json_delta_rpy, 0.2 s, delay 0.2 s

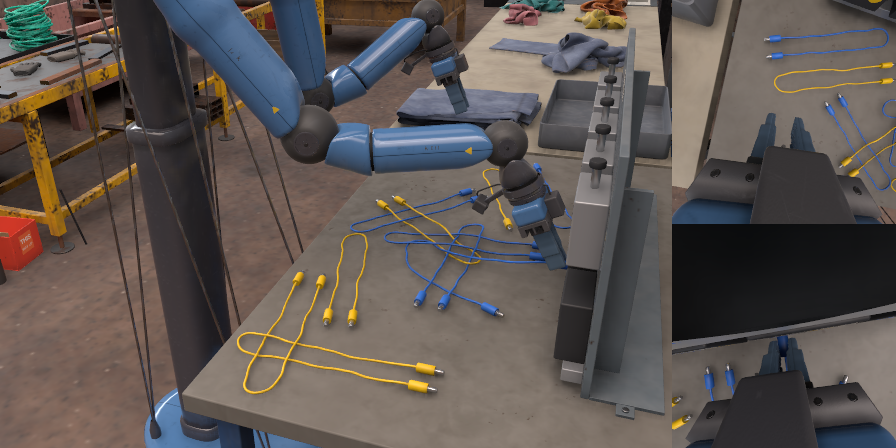R 683 -59 76, 46 0 -89, 0 -100 0, 13. L 402 440 170, 38 3 -92, 9 -100 0, 24. Base. Camera 733 -1136 681, -35 82 -46, 93 37 -4

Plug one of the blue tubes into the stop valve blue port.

{"right": {"position": {"x": -7.3, "y": 0.7, "z": -0.1}, "grip": 0.00}, "base": {"forward": 1.2, "left": 0.0, "turn_left": 0.0}}
